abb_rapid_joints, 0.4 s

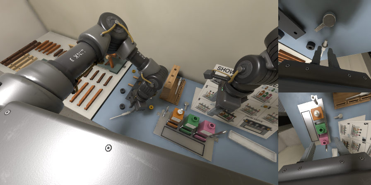R joints 117 30 -112 137 -68 10 113, 386 -205 264, 0 0 -100, 99 -16 0, 60. L joints 88 -1 -126 101 -74 11 -45, 362 141 57, -26 38 -89, -82 -57 0, 21. Torso joints 798. Base. Camera 117 20 678, 50 15 -85, 29 -96 0
T_ROB_R: MoveAbsJ [117.5,30.5,-112.3,137.1,-67.9,10.4,113.1], vmax, fine, tool0;
T_ROB_R: g_MoveTo 59.5;
T_ROB_L: MoveAbsJ [87.8,-1.5,-125.7,101.4,-74.3,10.5,-44.9], vmax, fine, tool0;
T_ROB_L: g_MoveTo 20.5;
Set_torso [797.6];
Set_base [0.0,0.0,0.0];

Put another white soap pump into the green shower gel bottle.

T_ROB_R: MoveAbsJ [117.5,30.3,-112.2,137.0,-67.9,10.6,113.3], vmax, fine, tool0;
T_ROB_L: MoveAbsJ [86.3,-15.8,-135.9,79.7,-76.8,28.7,-56.3], vmax, fine, tool0;
Set_base [-0.1,0.0,0.0];
